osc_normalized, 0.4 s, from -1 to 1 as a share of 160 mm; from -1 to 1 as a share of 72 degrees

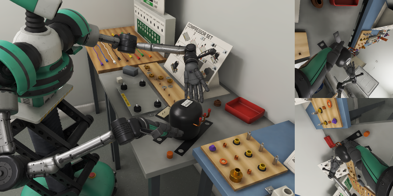R 569 -60 977, 28 93 25, 39 13 -91, 29, tips 55 104 75, 27 143 97, 4 153 102, -17 145 98, -40 123 85. L 627 166 975, -5 -97 24, -32 24 91, 29, tips 57 -104 74, 26 -143 97, 4 -152 103, -18 -143 100, -40 -121 87. Base. Camera 667 -755 1485, -21 81 -55, 97 25 -1

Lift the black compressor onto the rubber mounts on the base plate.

[0.036, 0.138, -0.063, 0.000, 0.000, 0.000, 0.39, 0.000, 0.000, 0.000, 0.000, 0.000, 0.000, 0.000, 0.000, 0.000, 0.000, 0.000, 0.000, 0.000, 0.000, 0.000, -0.038, -0.120, -0.043, 0.000, 0.000, 0.000, 0.40, 0.005, 0.001, -0.007, 0.000, 0.000, 0.000, 0.000, 0.000, 0.000, 0.000, 0.000, 0.000, -0.001, -0.006, -0.007, 0.000, 0.000, 0.000]
